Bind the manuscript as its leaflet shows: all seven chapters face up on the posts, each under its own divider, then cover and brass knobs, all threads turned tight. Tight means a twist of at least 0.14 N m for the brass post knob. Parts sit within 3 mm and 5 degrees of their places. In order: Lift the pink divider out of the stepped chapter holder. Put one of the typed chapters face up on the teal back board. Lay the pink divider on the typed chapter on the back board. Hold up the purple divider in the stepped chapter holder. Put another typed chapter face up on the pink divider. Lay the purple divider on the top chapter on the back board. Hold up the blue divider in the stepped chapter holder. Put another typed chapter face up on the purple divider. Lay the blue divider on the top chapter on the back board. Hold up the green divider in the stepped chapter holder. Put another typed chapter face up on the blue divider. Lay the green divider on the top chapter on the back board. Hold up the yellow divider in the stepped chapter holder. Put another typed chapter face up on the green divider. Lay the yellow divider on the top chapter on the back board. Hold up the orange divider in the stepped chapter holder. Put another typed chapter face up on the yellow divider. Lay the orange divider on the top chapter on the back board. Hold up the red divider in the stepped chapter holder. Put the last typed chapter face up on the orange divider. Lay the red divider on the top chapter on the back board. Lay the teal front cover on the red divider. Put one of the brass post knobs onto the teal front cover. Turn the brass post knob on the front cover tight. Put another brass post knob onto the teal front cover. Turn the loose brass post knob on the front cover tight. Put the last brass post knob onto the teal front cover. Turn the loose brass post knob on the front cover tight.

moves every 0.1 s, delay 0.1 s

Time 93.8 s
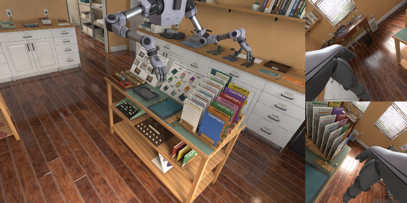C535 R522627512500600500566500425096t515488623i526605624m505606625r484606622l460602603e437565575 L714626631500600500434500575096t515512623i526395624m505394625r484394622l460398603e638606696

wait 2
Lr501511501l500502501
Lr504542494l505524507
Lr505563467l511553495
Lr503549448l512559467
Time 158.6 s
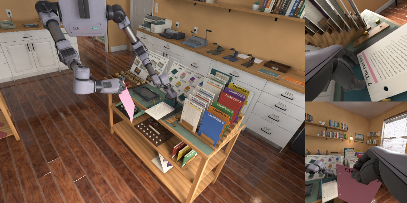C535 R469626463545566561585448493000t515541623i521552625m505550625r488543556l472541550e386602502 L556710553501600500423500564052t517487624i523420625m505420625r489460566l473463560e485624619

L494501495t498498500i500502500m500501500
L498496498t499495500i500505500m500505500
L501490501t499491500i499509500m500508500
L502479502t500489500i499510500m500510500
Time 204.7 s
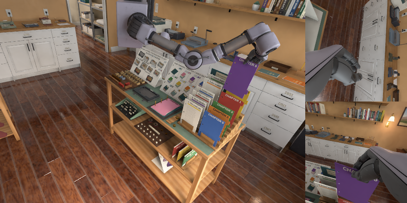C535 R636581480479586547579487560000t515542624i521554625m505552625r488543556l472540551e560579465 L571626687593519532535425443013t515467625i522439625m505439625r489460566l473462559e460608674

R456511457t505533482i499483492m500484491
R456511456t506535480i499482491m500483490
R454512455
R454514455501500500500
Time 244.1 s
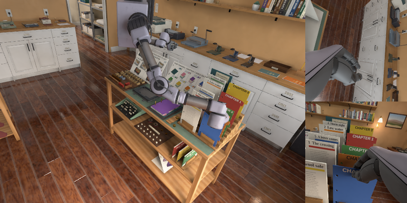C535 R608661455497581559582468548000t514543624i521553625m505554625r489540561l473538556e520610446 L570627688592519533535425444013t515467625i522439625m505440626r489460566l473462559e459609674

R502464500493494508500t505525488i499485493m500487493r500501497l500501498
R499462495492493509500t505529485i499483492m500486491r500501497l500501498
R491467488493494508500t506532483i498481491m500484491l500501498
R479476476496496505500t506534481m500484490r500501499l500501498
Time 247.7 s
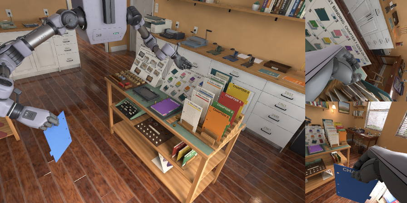C535 R399638399525585546596485475000t515542624i521553625m505553624r488543556l472540551e334588455 L585627564584519449478425437013t515467625i522439625m505440626r489460566l473462559e505609642

B487495467
Ri499486494 B491496476
B495498486
hold
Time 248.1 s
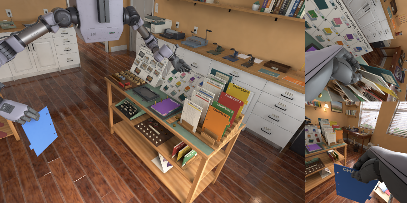C535 R377638406530585543592485465000t515542624i521553625m505553624r488543556l472540551e318588467 L579627550578519440472425440013t515467625i522439625m505440626r489460566l473462559e508609636

hold
hold
hold
hold
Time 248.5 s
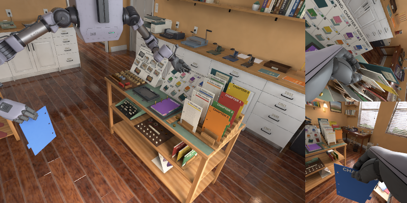C535 R376638406530585543592485464000t515542624i521553625m505553624r488543556l472540551e317588468 L579627549577519439471425440013t515467625i522439625m505440626r489460566l473462559e508609635

B501502495
B502505488
B503506485
hold
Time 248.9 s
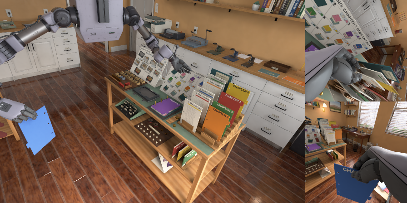C535 R374638407531585542592485463000t515542624i521553625m505553624r488543556l472540551e317588470 L580627546576519438470425441013t515467625i522439625m505440626r489460566l473462559e510609634

hold
hold
hold
hold
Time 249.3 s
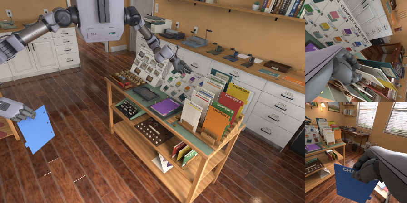C535 R373638408531585542591485462000t515542624i521553625m505553624r488543556l472540551e316588472 L580627544575519437469425441013t515467625i522439625m505440626r489460566l473462559e512609633

hold
L501503503501498496500
L502507506502495491500
L503513509504491484500
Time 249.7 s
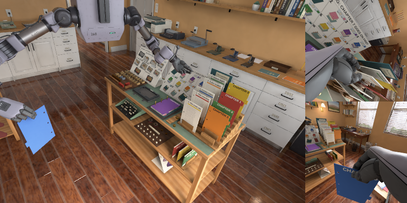C535 R373638408531585542591485462000t515542624i521553625m505553624r488543556l472540551e316588472 L581627545577516439468427440013t515467625i522439625m505440626r489460566l473462559e510611632

L504518511507489478500
L502521508509490478500
L500520502510493482500
L501523496512496484500
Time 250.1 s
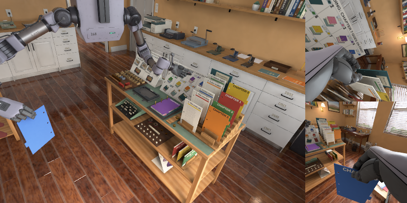C535 R373638408531585542591485462000t515542624i521553625m505553624r488543556l472540551e316588472 L583634549587499451459444428013t515467625i522439625m505440626r489460566l473462559e492626622

L501526490514498485500
L500525487514500488500
L500521485513502492500
L502524478514504493500
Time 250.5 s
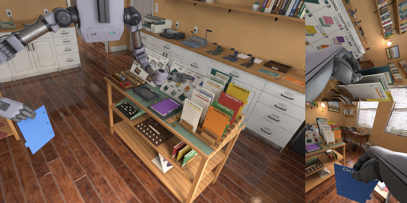C535 R373638408531585542591485462000t515542624i521553625m505553624r488543556l472540551e316588472 L583643545587491452451467419013t515467625i522439625m505440626r489460566l473462559e486632611

L503528470516506494500
L504530463517507495500
L505528463516508497500
L504522471513507498500
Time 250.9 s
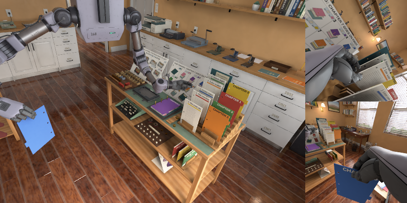C535 R373638408531585542591485462000t515542624i521553625m505553624r488543556l472540551e316588472 L584655531582495443443491418013t515467625i522439625m505440626r489460566l473462559e486636600

L502514482508504499500
L501507492504502500500
hold
hold
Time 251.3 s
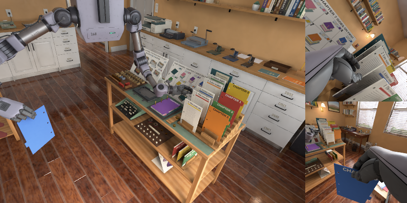C535 R373638408531585542591485462000t515542624i521553625m505553624r488543556l472540551e316588472 L585660524579500439439500421013t515467625i522439625m505440626r489460566l473462559e488637592

hold
L504500496
L508499491
L513499486
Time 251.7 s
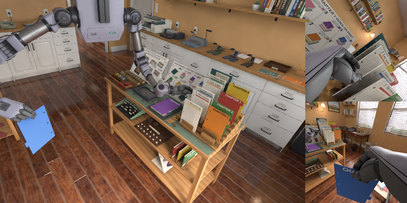C535 R373638408531585542591485462000t515542624i521553625m505553624r488543556l472540551e316588472 L586661523579500439439500421013t515467625i522439625m505440626r489460566l473462559e488637592

L514499485
L513499486
L510499488t500497500i500502500m500502500
L506500493t500494500i500505500m500506500
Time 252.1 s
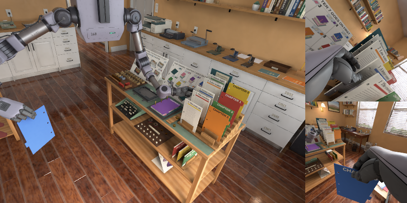C535 R373638408531585542591485462000t515542624i521553625m505553624r488543556l472540551e316588472 L591660517579500439439500421013t515467625i522439625m505440626r489460566l473462559e493636585

hold
Lt500494500i499505500m500506500
Lt500495500i499505500m500505500
Lt500498499i500502500m500502499
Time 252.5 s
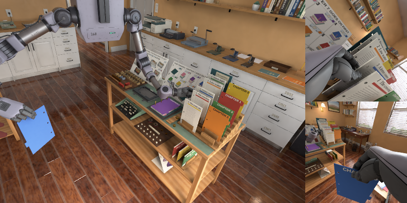C535 R373638408531585542591485462000t515542624i521553625m505553624r488543556l472540551e316588472 L592660516579500439439500421001t515462625i521445626m505446626r489460566l473462559e494636583

Lt502485494i499507497m500507495r500499499l500500499
Lt504471486i499513494m500513492r500500497l500500497
L499499501t505464480i499517491m500518489
L496494504r500500497l500500498
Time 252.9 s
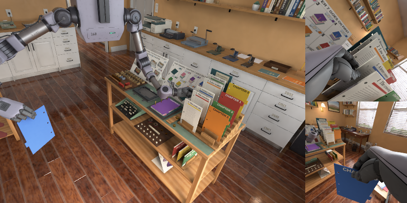C535 R373638408531585542591485462000t515542624i521553625m505553624r488543556l472540551e316588472 L592660516579500439439500421000t515459624i521447625m505447625r489460564l473462557e494636583

L491489509i499518491r500500497l500500498
L483489519t506467482m500519489l500500498
L474492528r500500497l500500498
L464495539
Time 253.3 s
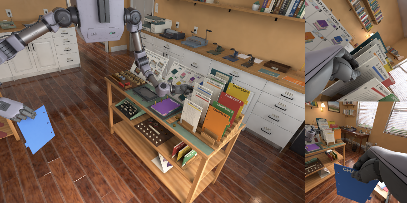C535 R373638407531585542591485462000t515542624i521553625m505553624r488543556l472540551e316588472 L587656522579501438438500421000t514458623i521446625m505447625r489460560l473462555e490636589

L458498545499500500500r500499497l500499498
Ri499485493m500490495 L456500547
L459501544497500501500
L468505533493500506500r500499499l500499499
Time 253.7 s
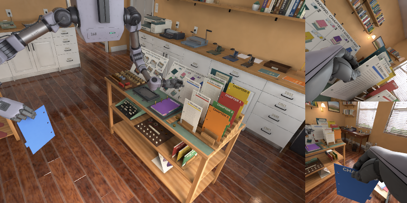C535 R373638408531585542591485462000t515542624i521553625m505553624r488543556l472540551e316588472 L570656540579501438438499421000t514458624i521446625m505447625r488459557l473461552e478634610

L477510523488500512500
L483514515484499517500
L486516511481499519500r500499499l500499499
L487518510480499521500
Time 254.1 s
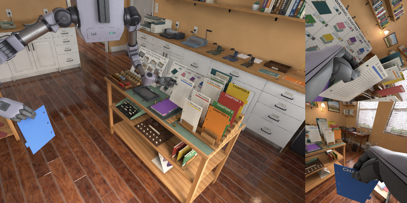C535 R373638408531585542591485462000t515542624i521553625m505553624r488543556l472540551e316588472 L560660550579506438442473423000t514458624i521446625m505447625r488458556l472461552e468629621

L487518511480499521500
L486518511480500522500
L486517511481500521500
L487518511481499522500
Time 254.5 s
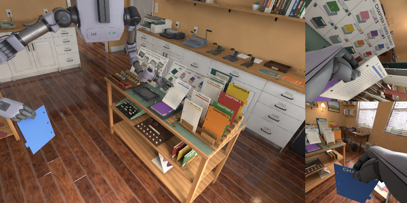C535 R373638408531585542591485462000t515542624i521553625m505553624r488543556l472540551e316588472 L555668554576512436457436436000t514458624i521446625m505447625r488457555l472460551e463626627

L487518512480499522500
L487518511480500522500
L487518512481500522500
L487518512481500522500
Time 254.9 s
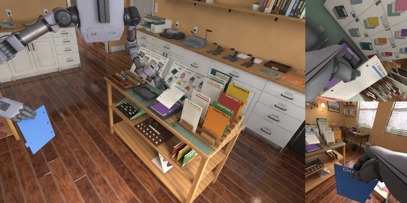C535 R373638408531585542591485462000t515542624i521553625m505553624r488543556l472540551e316588472 L549676559572518433483411458000t514458624i521447625m505447625r488457555l472460551e464619637

L488518511482499520500
L490521510484500518500
L492525508487500514500
L495526505493500508500
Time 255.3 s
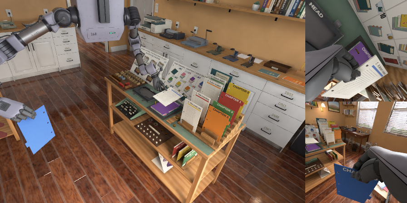C535 R373638408531585542591485462000t515542624i521553625m505553624r488543556l472540551e316588472 L544685563567520429509402481000t514458624i521447625m505447625r488457555l472460551e469612645

L497525502
L499518499t507466481m500518489
L500511500500500501500
hold
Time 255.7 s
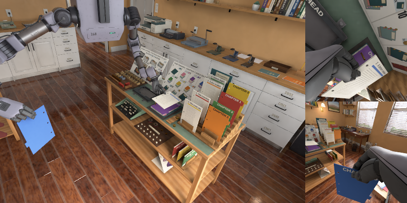C535 R373638408531585542591485462000t515542624i521553625m505553624r488543556l472540551e316588472 L543693564567520428514402485000t515458624i521447625m505447625r488457555l472460551e468614642

hold
hold
L501501500
L501502500501501499500
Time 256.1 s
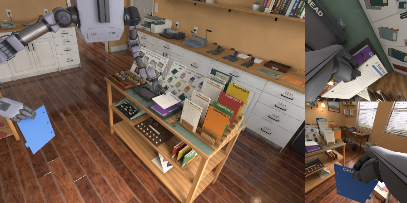C535 R373638408531585542591485462000t515542624i521553625m505553624r488543556l472540551e316588472 L543694564566521428514402485000t515458624i521447625m505447625r488457555l472460551e468615642

L500503500502501498500
L500505500503501498500
L500506500503501499500
L500505500503501499500
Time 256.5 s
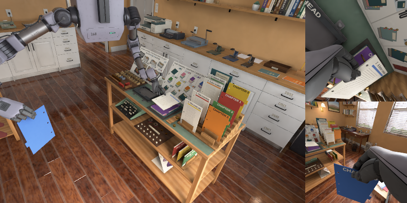C535 R373638408531585542591485462000t515542624i521553625m505553624r488543556l472540551e316588472 L543696564566522428512402482000t515458624i521447625m505447625r488457555l472460551e468616641

L500505500
L500505500502500501500
L501505499
L501505499502500502500
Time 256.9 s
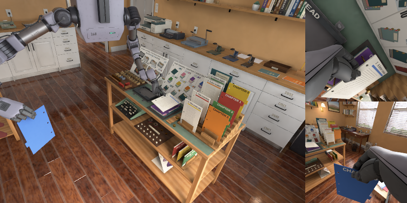C535 R373638408531585542591485462000t515542624i521553625m505553624r488543556l472540551e316588472 L543698564565524428512403478000t515458624i521447625m505447625r488457555l472460551e467617639

L500505500502500502500
L500505500503500503500
L501505500505500505500
L501504499507500507500
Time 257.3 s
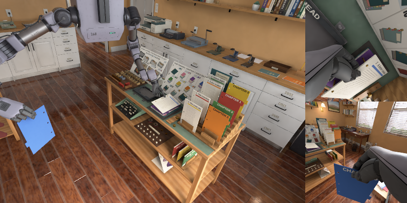C535 R373638408531585542591485462000t515542624i521553625m505553624r488543556l472540551e316588472 L543701564564530429516405474000t515458624i521447625m505447625r488457555l472460551e467619638

L501503499508500508500
L501503499508500507500
L500502499506500506500
hold
